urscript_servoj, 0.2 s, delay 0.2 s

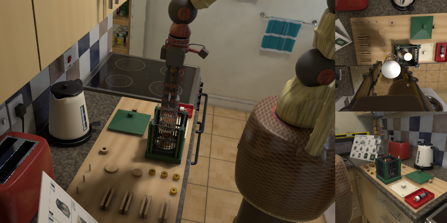R joints -29 -4 32 105 1 46 13, 432 234 1224, 0 2 -100, 27 -96 -2, 56. Torso joints 423. Camera 115 1074 1738, 30 -79 -54, -90 -42 11
servoj([-0.5144, -0.0631, 0.5510, 1.8365, 0.0212, 0.8035, 0.2292])
rq_move(147)
set_torso([0.423])

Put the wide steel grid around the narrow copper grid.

servoj([-0.3399, -0.0821, 0.5650, 1.8677, 0.0060, 0.7793, 0.0650])
rq_move(162)
